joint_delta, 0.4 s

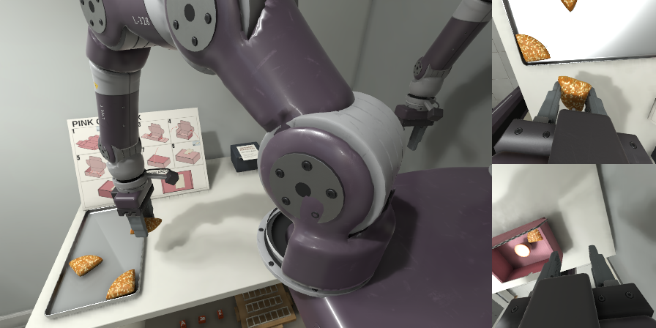R joints 21 20 39 89 0 31 -10, 414 -322 1067, 0 0 -100, -19 -98 0, 50. L joints 38 44 31 81 -1 24 39, 389 445 968, 0 1 -100, 97 -25 0, 42. Torso joints 881. Base. Camera -102 312 1418, 82 -22 -53, -26 -97 -1

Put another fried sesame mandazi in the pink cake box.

R500500500500501500499500 L346400573633515395523499 B500500500
